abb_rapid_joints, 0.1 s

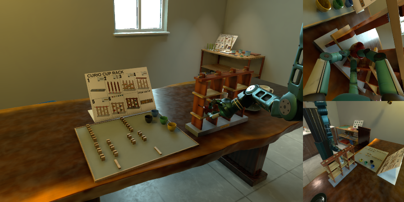R joints 49 -9 94 47 -77 7, 427 -191 131, 79 -31 -53, -7 -90 43, 24, tips 0 -20 152, 18 10 152, -18 10 152. Torso joints 826. Base. Camera 56 771 605, 58 -71 -39, -77 -64 2
MoveAbsJ [48.7,-8.5,94.3,47.0,-77.0,7.2], vmax, fine, tool0;
g_MoveTo 24.1;
Set_thumb [0.0,-20.3,152.0];
Set_index [17.8,10.3,151.9];
Set_middle [-17.6,10.1,152.3];
Set_torso [826.1];
Set_base [0.0,0.0,0.0];

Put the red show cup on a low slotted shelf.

MoveAbsJ [50.9,-10.1,91.2,52.8,-72.2,-2.7], vmax, fine, tool0;
g_MoveTo 23.9;
Set_thumb [0.0,-20.9,152.0];
Set_index [18.2,10.0,152.0];
Set_middle [-17.2,10.2,152.2];
Set_base [-0.1,0.0,0.0];
